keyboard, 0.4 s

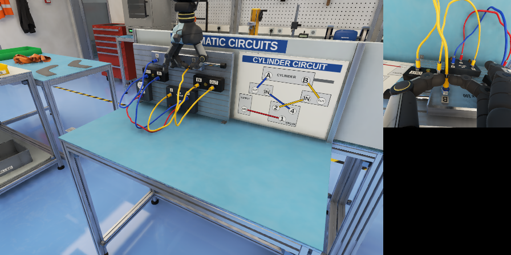R -11 230 924, 4 99 9, -90 -1 43, 5, tips 0 -16 156, 30 95 176, 0 12 158, -30 94 176. Base. Camera 1268, 0 48 88, 100 1 0

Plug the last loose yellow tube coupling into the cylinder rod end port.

> s1 x5 thumb 0 1 -3 middle 0 1 6
